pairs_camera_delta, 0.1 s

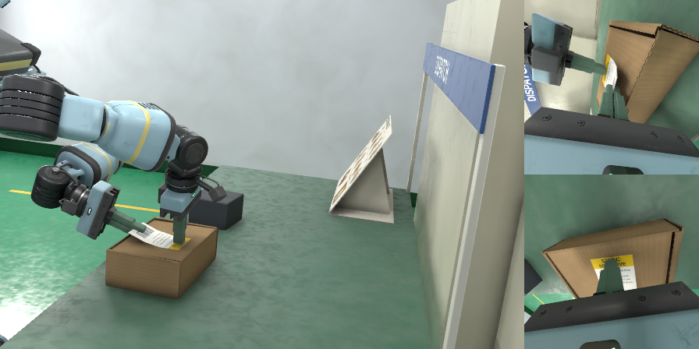R -173 130 1324, -11 89 45, -26 41 -87, 0. L -260 117 1344, 90 44 -1, -42 86 30, 0. Base. Camera 552, 9 -97 -24

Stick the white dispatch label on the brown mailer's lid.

R: position x=-2 y=+7 z=+1 rotation rx=+0.0 ry=+0.0 rz=-0.1 | L: position x=+0 y=+0 z=+0 rotation rx=+0.0 ry=+0.0 rz=+0.0 grip=-1 | base forward=+0 left=+0 turn_left=+0.0
